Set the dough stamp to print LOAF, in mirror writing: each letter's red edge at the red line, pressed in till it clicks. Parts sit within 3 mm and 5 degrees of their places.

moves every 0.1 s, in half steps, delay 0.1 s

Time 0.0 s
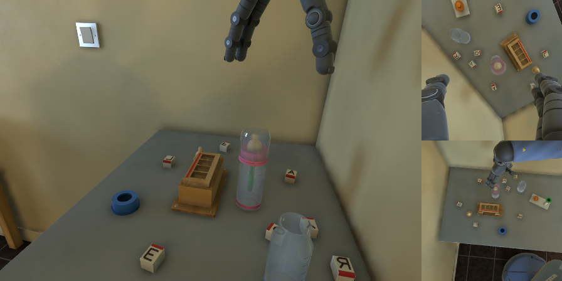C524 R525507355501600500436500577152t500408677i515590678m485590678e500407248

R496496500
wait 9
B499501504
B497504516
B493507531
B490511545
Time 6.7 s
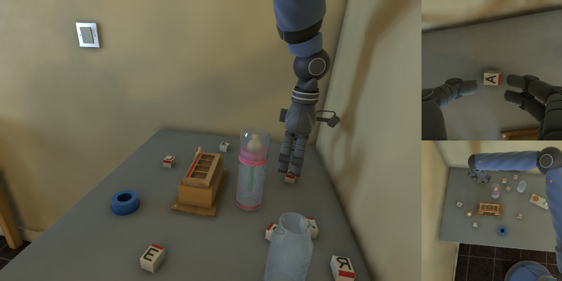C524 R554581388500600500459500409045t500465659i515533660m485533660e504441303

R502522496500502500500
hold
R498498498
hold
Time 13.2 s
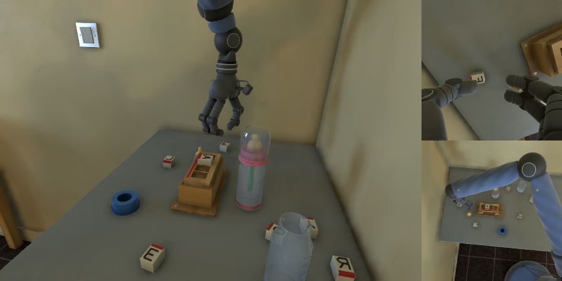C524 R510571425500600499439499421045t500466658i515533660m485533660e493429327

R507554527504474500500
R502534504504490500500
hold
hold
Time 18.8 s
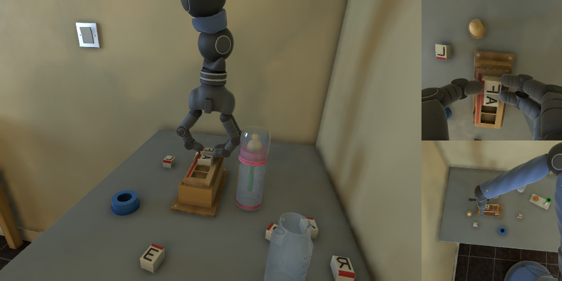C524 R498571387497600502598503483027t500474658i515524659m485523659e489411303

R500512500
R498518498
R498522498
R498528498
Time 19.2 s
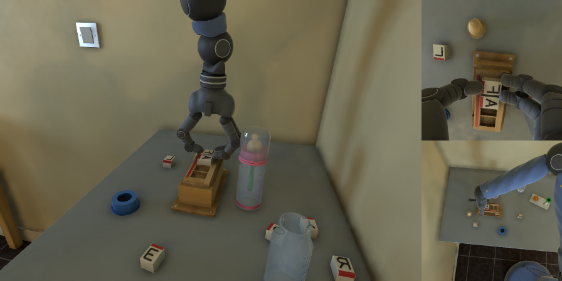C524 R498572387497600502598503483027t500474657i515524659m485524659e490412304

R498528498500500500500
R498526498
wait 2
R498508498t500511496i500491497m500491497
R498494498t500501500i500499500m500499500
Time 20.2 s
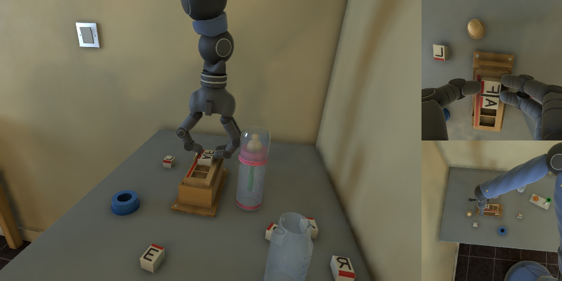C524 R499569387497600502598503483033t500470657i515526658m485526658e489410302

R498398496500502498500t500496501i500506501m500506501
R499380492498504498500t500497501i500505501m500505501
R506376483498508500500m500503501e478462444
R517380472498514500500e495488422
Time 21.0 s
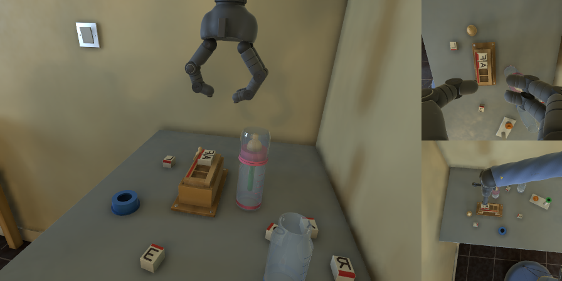C524 R507530374498600503595502468045t500466658i515533660m485533660e481397276

R565492394496520498500
R567512394496520498500
R563534398496520498500e503518453
R558554407496520498500e510524465
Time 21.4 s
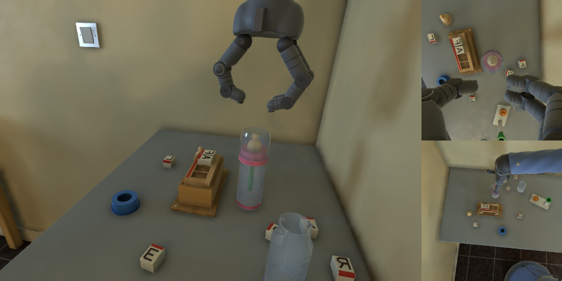C524 R523531349498600502588502452045t500466658i515533660m485533660e480400255

R546578424498518498500e527544473
R534600442498516498500
R522616461498514498500
R509622477498510498500
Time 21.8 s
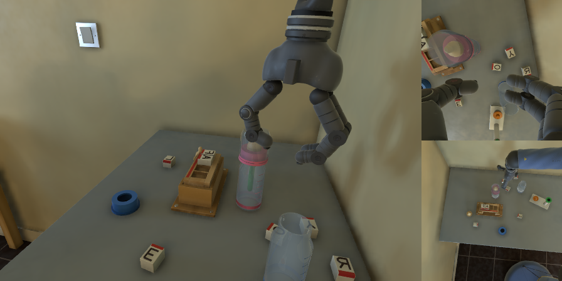C524 R532551337498600501581502442045t500466658i515533660m485533660e486411251

R501620490
R497612494500502496500
R498590496
R496568498
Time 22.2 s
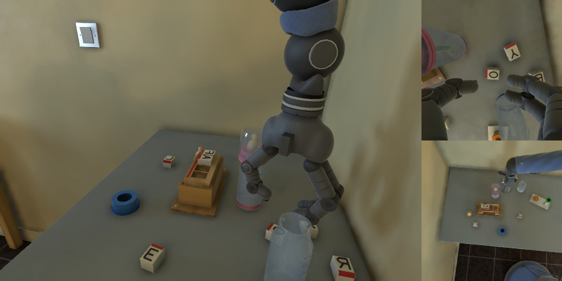C524 R533575335499600500580501440045t500466658i515533660m485533660e495425253

R496534498
hold
hold
hold
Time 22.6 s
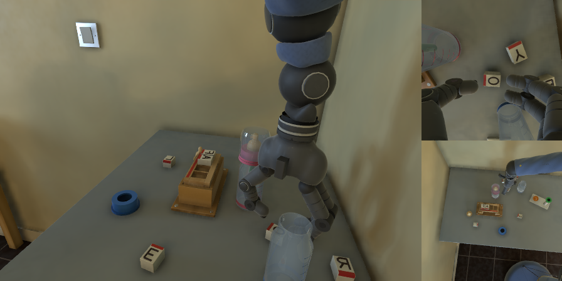C524 R532580335500600500580500440045t500466658i515533660m485533660e497428254

R498498500
R500508500
R500522498
R498528498
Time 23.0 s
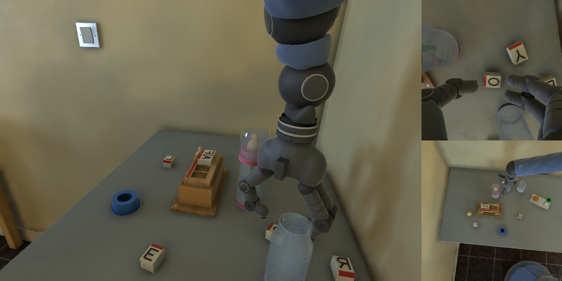C524 R533583335500600500580500440045t500466658i515533660m485533660e498430254

R498526500500502500500
R498516500
hold
R496496498500500498500
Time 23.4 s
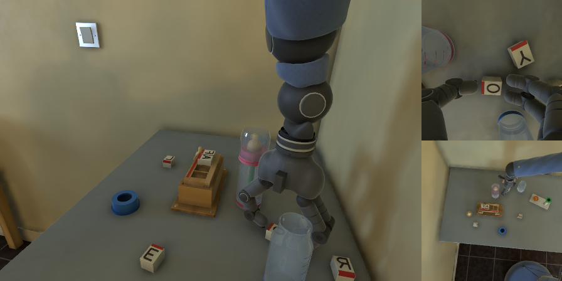C524 R533587335499600500579500439045t500466658i515533660m485533660e499433255

hold
hold
Rt500506500i500495500m500495500
hold
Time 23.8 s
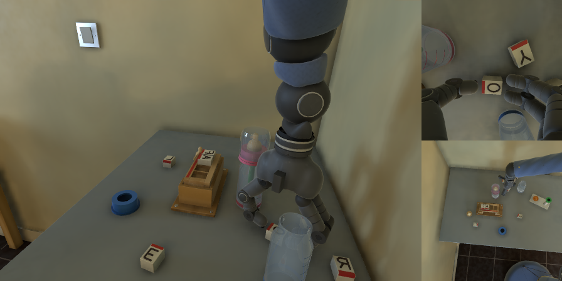C524 R533587335500600500579500439043t500467658i515532660m485532660e499433255

Ri500495500m500495500
Rt500503500i500495500m500495500
Ri500495500m500495500
Rt500502500i500495500m500495500
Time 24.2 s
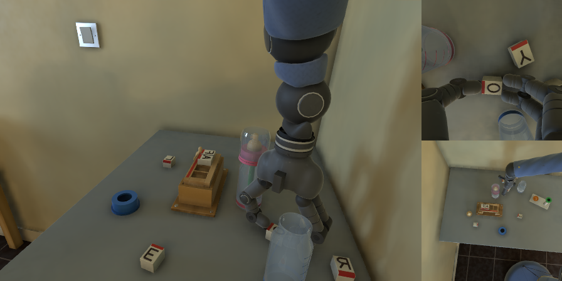C524 R533587335500600500579500439032t500472658i515527660m485527660e499433255

Rt500498500i500499500m500499500
Rt500506497i500494497m500494497
Rt500515493i500488494m500488494
Rt500521489i500484492m500483492
R498480498
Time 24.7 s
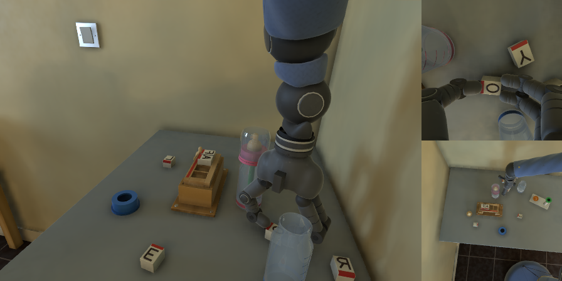C524 R533587335500600500579500439028t500474658i515523659m485524659e499433255

R498448498t500521489i500482492m500483492
R498414500
R496390502500498500500
R492378505500494500500
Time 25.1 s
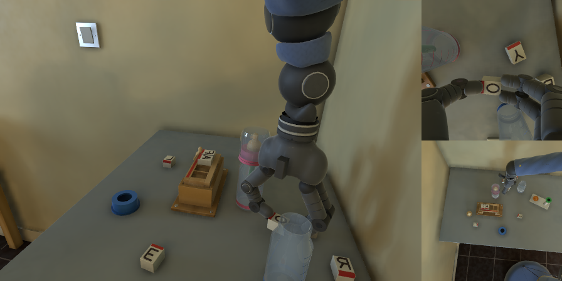C524 R533575335500600500580500439027t500474658i515524659m485523659e494422253

R489374507500488500500
R482376516498482500500
R469384528498476500500
R451402546498472502500
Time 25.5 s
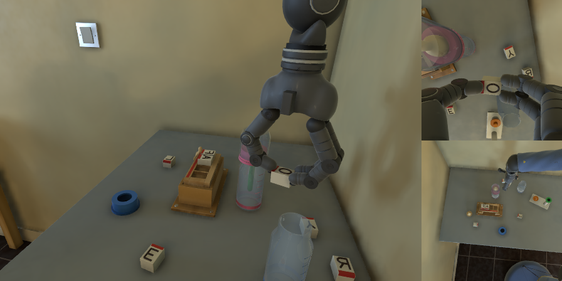C524 R530549338501600500585499448027t500474658i515524659m485523659e483406252

R433422564500470502500
R422448573500470502500
R414472580500470500500
R411494583500474500500
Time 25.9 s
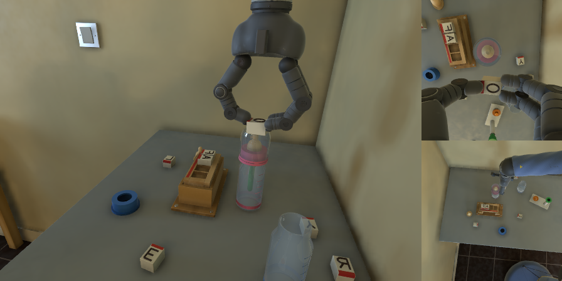C524 R516535351501600500595499468027t500474658i515524659m485523659e478396262

R410514581500482502500
R421540571500488502500
R434572560
R454594539
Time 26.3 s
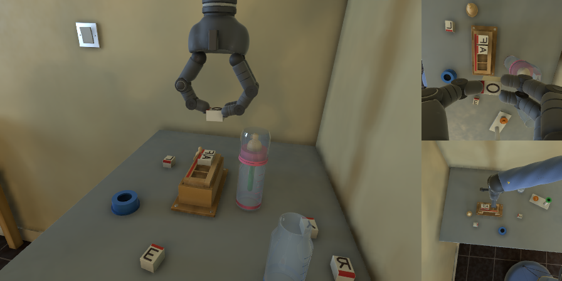C524 R498540368502600498598498480027t500474658i515524659m485523659e481397278

R476604519
R491598505
R496576498
R498546498
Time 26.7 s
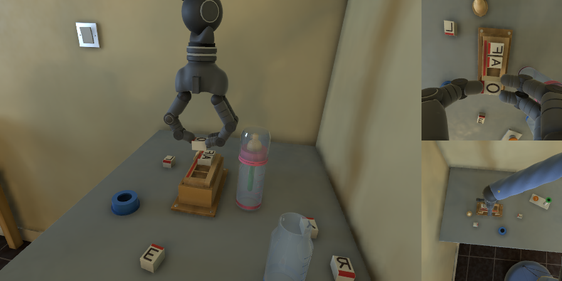C524 R494562372501600498598499480027t500474658i515524660m485523659e488407288

R496518498
hold
R498496498
hold
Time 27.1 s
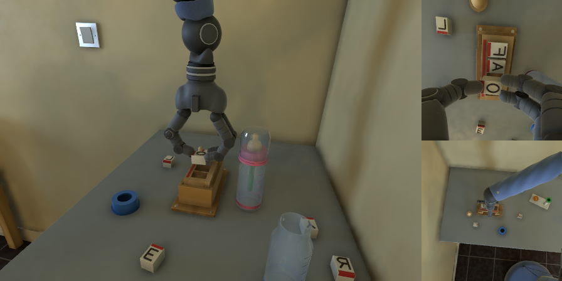C524 R494566372501600499598499480027t500474658i515524660m485523659e489409288

hold
hold
R500498498
hold
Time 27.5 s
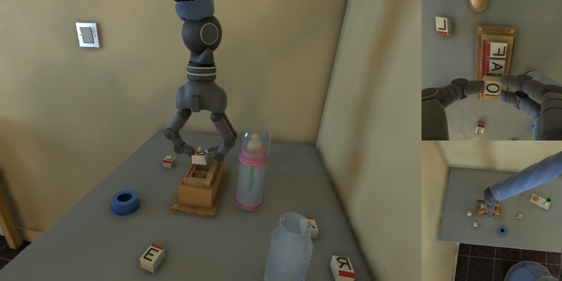C524 R494566372501600499598499480027t500474658i515524660m485523659e489409288

hold
hold
R506496499502498504500
R512498499505496508500
R510506497505498508500
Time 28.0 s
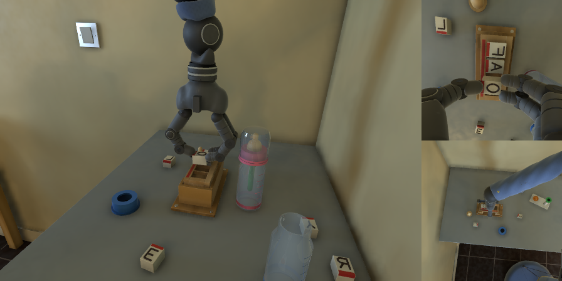C524 R495566372499600500598501481027t500474658i515524660m485523659e490410285

R502514496
R498516498
R496514500
R492508501
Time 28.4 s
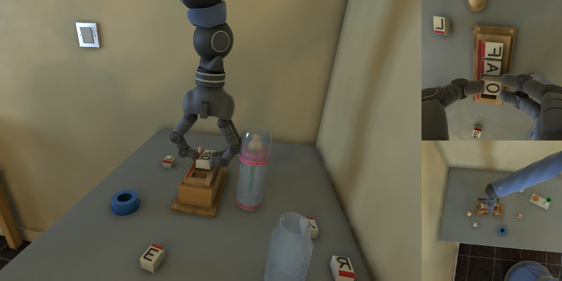C524 R496569372496600502598504482027t500474658i515524660m485523659e492413286

R490504499
R494504499
R498506498m500483493
R498514498
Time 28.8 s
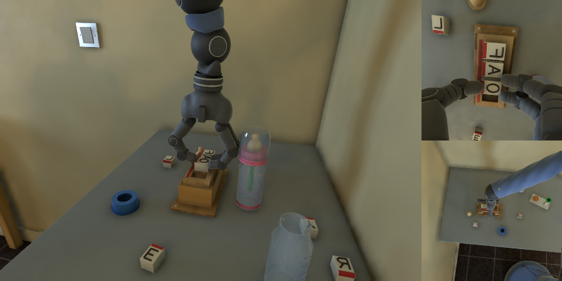C524 R495571372496600502598504482027t500474658i515524659m485523659e493414286

R498524498
R500528498
R500528498m500482492
R498528498
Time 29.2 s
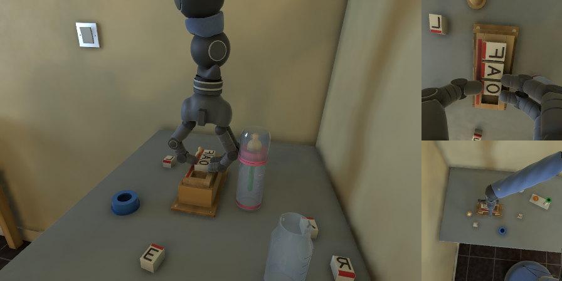C524 R495573372497600502598504482027t500473657i515523658m485523659e493415287

R498526498
hold
hold
R498508498t500511496i500491497m500491497
R498494498t500501500i500499500m500499500
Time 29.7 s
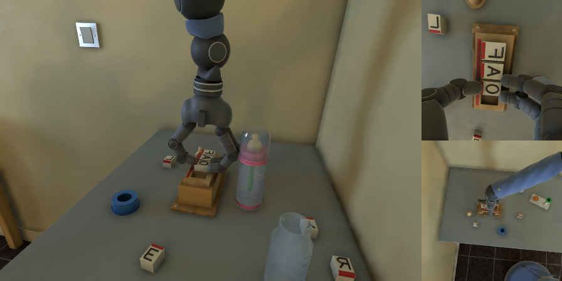C524 R495573372497600502598504481027t500473657i515523658m485523658e493415287

R498492498t500498500i500501500m500501500
R496488498t500497499i500503500m500503500
R494480501t500497499i500504500m500504500
R492470501t500495500i500507500m500508500
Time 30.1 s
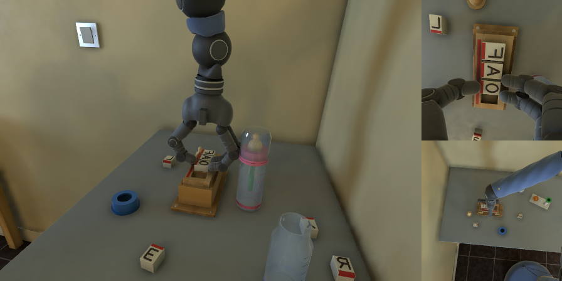C524 R495571373496600502598504482033t500469656i515526658m485525659e493414286

R486460500t500497501i500506501m500507501
R480454502500502500500t500498502i500505502
R477454515498512500500m500503501
R477460525498526498500i500502501
